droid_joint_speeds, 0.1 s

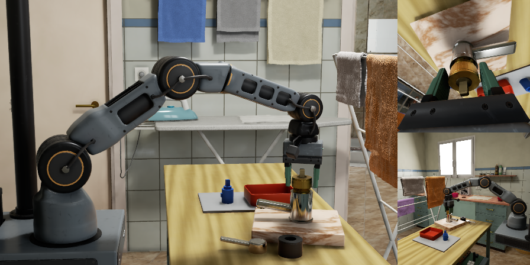R joints -14 48 62 0 70 121, 629 139 134, 0 0 -100, -95 30 0, 57. Torso joints 505. Base. Camera 272 -1264 493, 7 98 -16, 100 -7 0

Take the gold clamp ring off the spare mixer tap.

[0.00, -0.02, 0.02, 0.00, -0.01, 1.47, 0.40, 0.000, 0.000, 0.000, 0.00]
